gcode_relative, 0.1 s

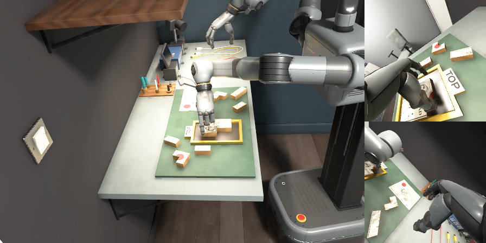R 431 -301 252, -1 0 -100, 100 0 -1, 73, tips 17 2 124, 28 91 125, 6 92 125, -17 92 121. L 585 29 61, -1 0 -100, -6 -100 0, 49, tips 17 -1 124, 28 -91 125, 6 -43 73, -13 -40 65. Camera 701 1010 827, -2 -80 -60, -99 12 -12

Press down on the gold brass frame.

T1 G91 G1 X0.0 Y0.0 Z0.0 A0.0 B0.0 C0.0 S72.9
T2 G91 G1 X4.9 Y6.3 Z7.1 A-0.2 B0.1 C-5.2 S49.6
T2 M100 (ring) 0.2 0.3 1.0
